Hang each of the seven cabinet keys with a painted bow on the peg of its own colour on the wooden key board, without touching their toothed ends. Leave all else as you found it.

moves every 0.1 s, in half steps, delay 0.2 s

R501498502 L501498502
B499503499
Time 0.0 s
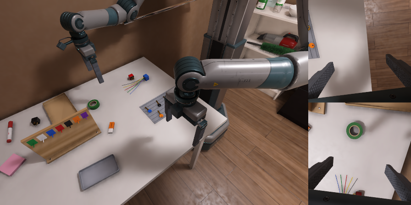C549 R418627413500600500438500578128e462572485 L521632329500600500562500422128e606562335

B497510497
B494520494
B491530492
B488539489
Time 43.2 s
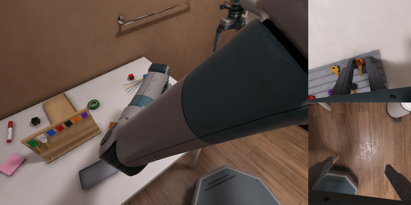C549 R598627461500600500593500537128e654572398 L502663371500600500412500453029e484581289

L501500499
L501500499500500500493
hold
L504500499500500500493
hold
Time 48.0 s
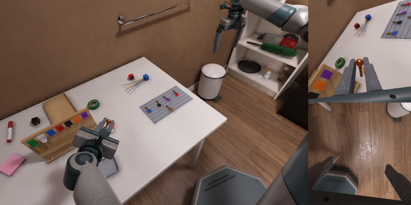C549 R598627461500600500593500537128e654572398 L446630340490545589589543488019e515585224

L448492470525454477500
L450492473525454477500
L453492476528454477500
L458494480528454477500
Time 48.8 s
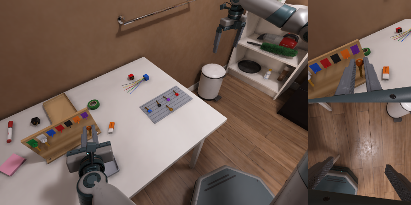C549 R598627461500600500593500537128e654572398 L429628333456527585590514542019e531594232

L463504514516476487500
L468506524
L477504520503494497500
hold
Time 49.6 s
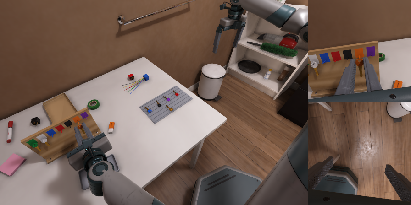C549 R598627461500600500593500537128e654572398 L421630336442522578580500560019e531598240

hold
hold
L496500507
L492502514
L487504518
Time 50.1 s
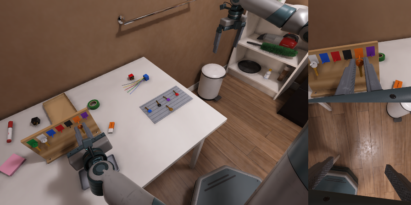C549 R598627461500600500593500537128e654572398 L420630336442522578580500560019e531598241

L487504518
L487502516
L489502514
L490502513
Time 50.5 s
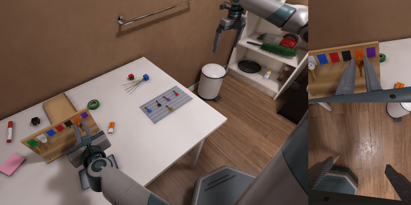C549 R598627461500600500593500537128e654572398 L418631340442522578580500560019e529598244

L492502514
L492500514
L490502513
L493502510
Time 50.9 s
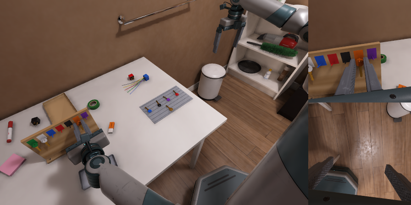C549 R598627461500600500593500537128e654572398 L416632342442522578580500560019e527599246

L496502507
L499500504
hold
hold
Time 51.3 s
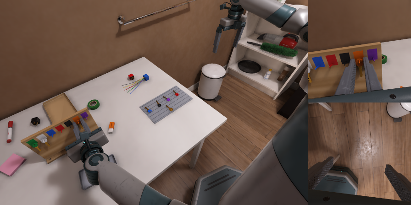C549 R598627461500600500593500537128e654572398 L415632343442522578580500560019e526599248

hold
L501498499501500501510
L501498499501500501504
hold
L501498499500500500500
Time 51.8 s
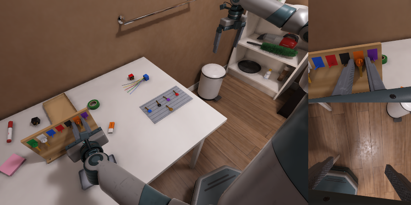C549 R598627461500600500593500537128e654572398 L415633344442522578580500560029e526599249

hold
hold
hold
hold
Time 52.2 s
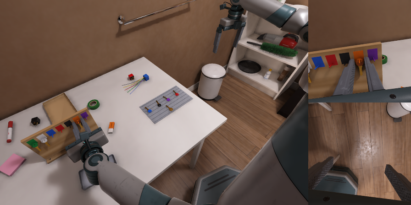C549 R598627461500600500593500537128e654572398 L415633344442522578580500560023e526599249

hold
L508494492
L516492482
L531486466
L542482455497504503506
L552482459492516508500
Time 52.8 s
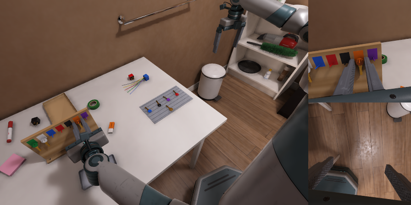C549 R598627461500600500593500537128e654572398 L417632341442522578580500560023e528599246

L555484473486528517500
L554488491482538521500
L550492504479542524500
L550494513477546525500
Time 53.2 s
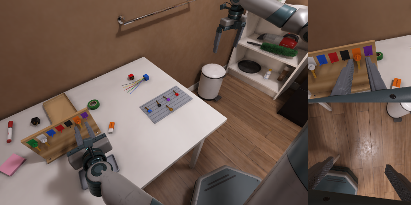C549 R598627461500600500593500537128e654572398 L425630336450524583586509550029e530597238

L550496518477546525500
L552496524479546527500
L557496528480546525500
L561498532477546525500
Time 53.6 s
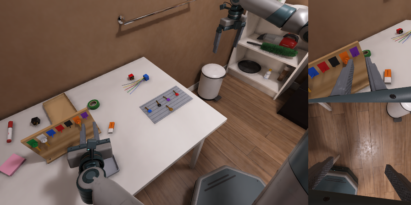C549 R598627461500600500593500537128e654572398 L432629339467528590593527525029e525594234

L564498538477546525500
L568500542477546525500
L571500548479546524500
L575502552479548524500
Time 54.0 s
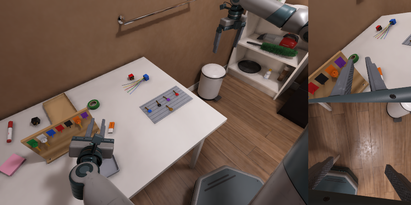C549 R598627461500600500593500537128e654572398 L440629344483535592592540502029e518590231

L579500556479548527500
L582502559479548527500
L586504564479546527500
L589504566480546525500
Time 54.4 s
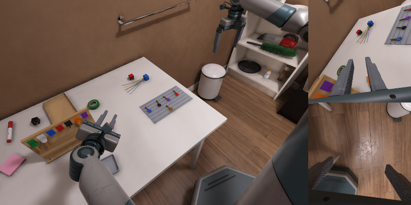C549 R598627461500600500593500537128e654572398 L454630353503545589580552471029e509587232

L589504569480546525500
L591506571480546525500
L592504572480546525500
L593506573479546527500
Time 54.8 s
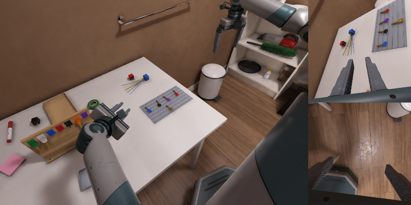C549 R598627461500600500593500537128e654572398 L466631363516555582564557450029e501585238

L593506573480548528500
L592508572480548528500
L592508572482548527500
L589508569482546527500
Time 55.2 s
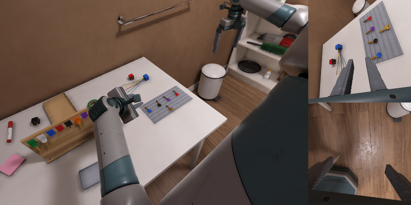C549 R598627461500600500593500537128e654572398 L480633375526566570540559430029e493584250

L586510569482546527500
L584510566482546527500
L581512564482546527500
L576512559483546528500
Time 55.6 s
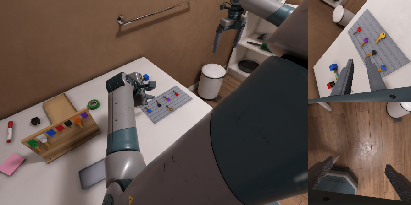C549 R598627461500600500593500537128e654572398 L495635386532577556512555417029e488585267

L572512555483546528500
L567512552483548528500
L562512548483548528500
L555514544483546528500
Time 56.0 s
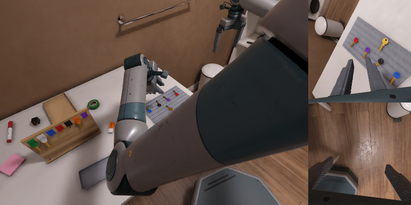C549 R598627461500600500593500537128e654572398 L507637395531586540482547413029e488585286

L551514540483546528500
L545514534483546528500
L540514531483546528500
L534516525483546528500
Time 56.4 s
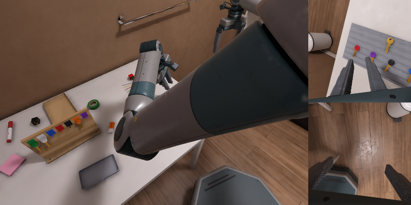C549 R598627461500600500593500537128e654572398 L516640402526594524454534418029e490582303

L528516523483546528500
L524518518483546528500
L523520517484546527500
L520526514486542525500
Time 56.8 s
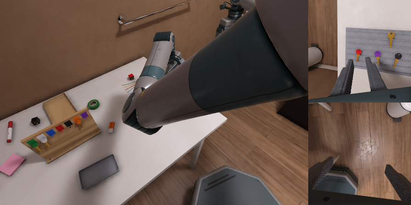C549 R598627461500600500593500537128e654572398 L521643407515598510430518431029e494579318

L516532513489536523500
L511536508493524516500
L506538503
L503528500499506504500
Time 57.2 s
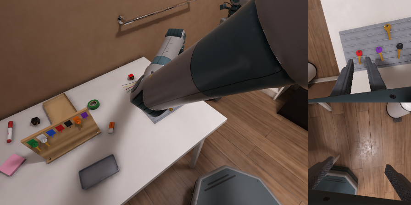C549 R598627461500600500593500537128e654572398 L524648409503600501415503447029e499577327

hold
hold
hold
hold
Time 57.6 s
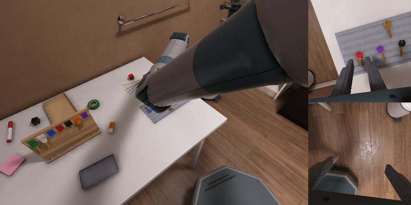C549 R598627461500600500593500537128e654572398 L524652410500600500413500451029e501577328

L503510494500498500500
L506524492
L507538490501496499500
L507546490
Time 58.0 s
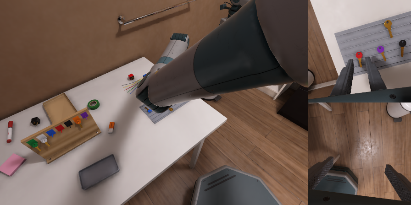C549 R598627461500600500593500537128e654572398 L525655409500600499413500450029e501578328

L504544493
L503538494500498500500
L500526497
L500518497
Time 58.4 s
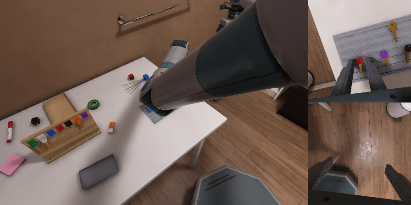C549 R598627461500600500593500537128e654572398 L525662408501600500414500449029e503580327

hold
L501504499
hold
L501500499500500500493
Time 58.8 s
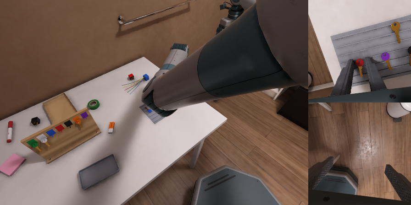C549 R598627461500600500593500537128e654572398 L525663408501600500414500449029e504580327

hold
L501500499500500500493
hold
L501500499500500500493
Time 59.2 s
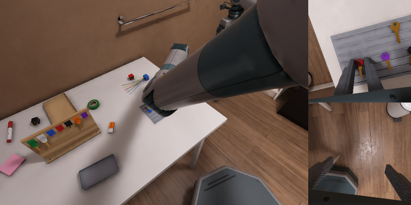C549 R598627461500600500593500537128e654572398 L525663408500600500414500449019e504580327

hold
L501500499500500500493
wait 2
L501488499
L501472499
L500446497501498499500
L497424494501496496500
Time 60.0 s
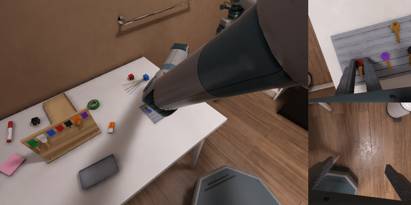C549 R598627461500600500593500537128e654572398 L525662408500600499414500449019e504580327

L491422489506484489500
L487432484508470480500e460496463
L483448480511460475500
L482460479513456473500
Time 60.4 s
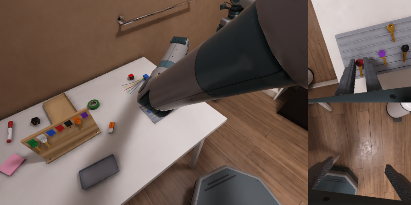C549 R598627461500600500593500537128e654572398 L525652408503600502417504445019e499579323

L479468476513454470500
L476470476514454472500
L470472473514454472500
L466474469514454472500
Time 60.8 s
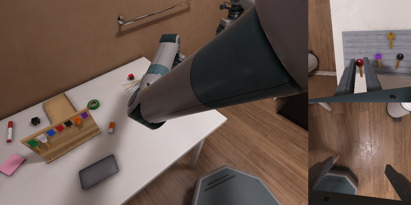C549 R598627461500600500593500537128e654572398 L521645404519598512437521426019e494581312

L462476465514454472500
L456476462516452473500
L450476456516452473500
L445476451516452473500
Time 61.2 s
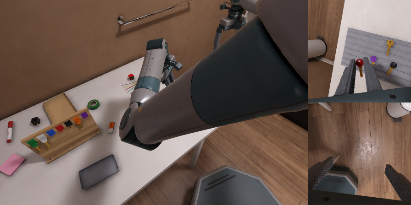C549 R598627461500600500593500537128e654572398 L516642400528593523458534416019e490584297

L438476446516452473500
L433476442517452475500
L429476438517452475500
L422478434517454475500
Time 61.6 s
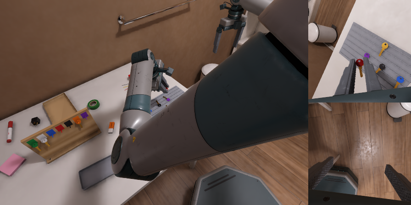C549 R598627461500600500593500537128e654572398 L507639393533586539488545411019e488585279

L418478429517454475500
L414478425517454475500
L411480422518452476500
L405480420518452476500
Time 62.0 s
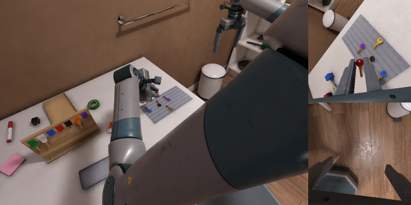C549 R598627461500600500593500537128e654572398 L493635381532576556521553417019e489584260

L402482417518452476500
L399484414518452476500
L399484414518452476500
L398484412518452476500
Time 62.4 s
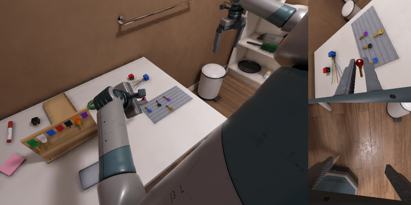C549 R598627461500600500593500537128e654572398 L477632369526566571548555432019e493582243

L398486412520452477500
L398488412520452477500
L399488414520452477500
L401488415520452477500
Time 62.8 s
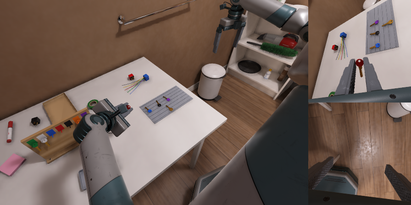C549 R598627461500600500593500537128e654572398 L462631357516556581568553450019e501582231

L404490418521452476500
L407492421523452477500
L411492425523454477500
L415492429523454477500
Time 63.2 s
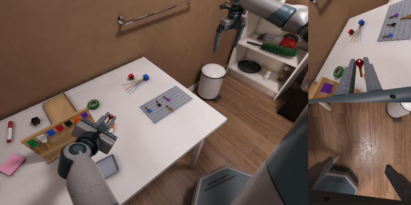C549 R598627461500600500593500537128e654572398 L444629343498545589586546479019e508584227

L418494435523452477500
L424496441523452477500
L428496448523452477500
L435496452523454477500
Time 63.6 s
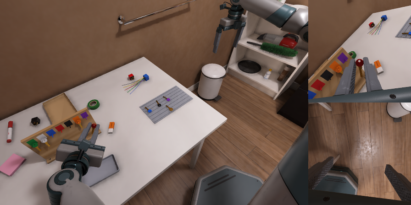C549 R598627461500600500593500537128e654572398 L430628332480535592594535507019e515587227

L439496459524454476500
L443498463525454477500
L446498469525454477500
L449500475524454479500
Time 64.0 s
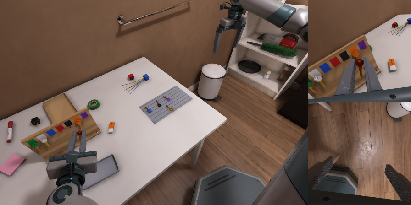C549 R598627461500600500593500537128e654572398 L421628326464529589593521530019e521591230

L450502485523460480500
L453504496518466484500
L459506510511478489500
L468506518506486494500
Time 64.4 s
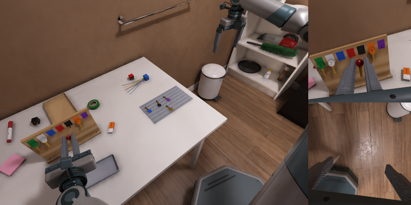C549 R598627461500600500593500537128e654572398 L412629323447523582585505553019e524594236

L480504517
L490502510
hold
hold
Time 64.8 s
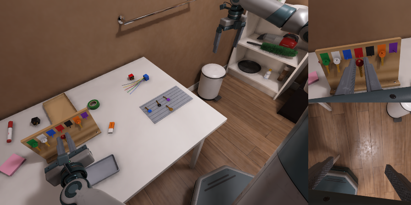C549 R598627461500600500593500537128e654572398 L407630326442522578580500560019e523595240

L503496500
hold
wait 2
L496498507500502500500
L492500514
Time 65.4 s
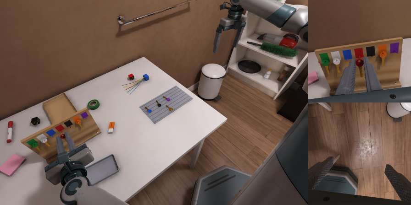C549 R598627461500600500593500537128e654572398 L407630326442522578580500560019e522595240

L487502518
L487504518
L490504516
L490502516
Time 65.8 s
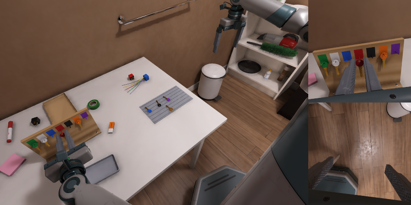C549 R598627461500600500593500537128e654572398 L405631329442522579581500559019e520596242

L492502514
L492502514
L492500514
L490500513
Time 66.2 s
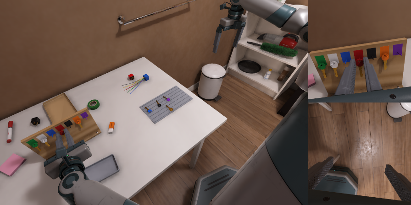C549 R598627461500600500593500537128e654572398 L403632331442522579581500559019e518596245

L493502510
L496502507
L499500504
hold
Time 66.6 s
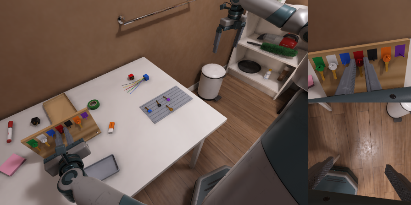C549 R598627461500600500593500537128e654572398 L402632333442522579581500559019e517596247

hold
hold
L503498500500500500510
L503498500500500500504
hold
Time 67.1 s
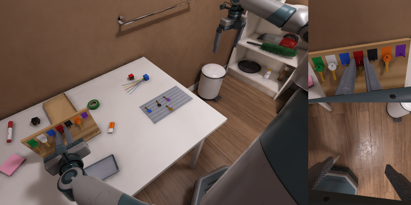C549 R598627461500600500593500537128e654572398 L401633334442522579581500559029e516596248

hold
L501496499
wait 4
L508496492
L517492483
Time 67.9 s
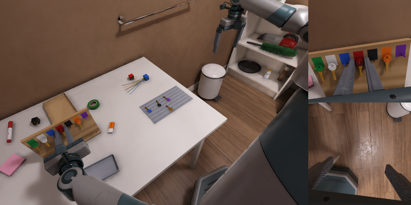C549 R598627461500600500593500537128e654572398 L401632334442522579581500559023e516596248

L530488467
L541482456499502501506
L551482457493512507500
L555484470487524513500
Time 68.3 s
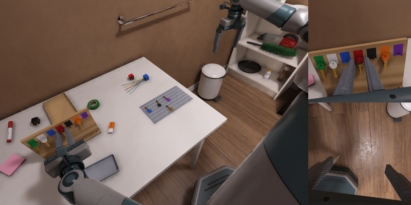C549 R598627461500600500593500537128e654572398 L405631330442522579581500559028e519596243

L555488487482534518500
L552492501477538520500
L552496513476542521500
L552496518476542521500
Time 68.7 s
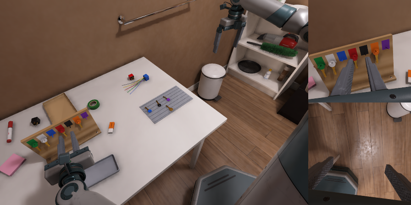C549 R598627461500600500593500537128e654572398 L414630327454526585589514543029e521593235

L557498523476542521500
L558498527476542521500
L562500534476544521500
L565500537476544521500
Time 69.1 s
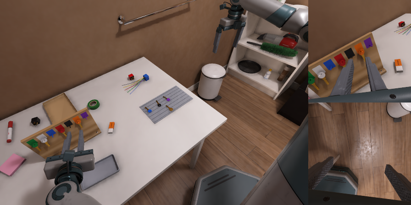C549 R598627461500600500593500537128e654572398 L422630330471533590594529520029e516589231

L571502542476544521500
L572500547476542521500
L578502552476542521500
L581502555476542521500
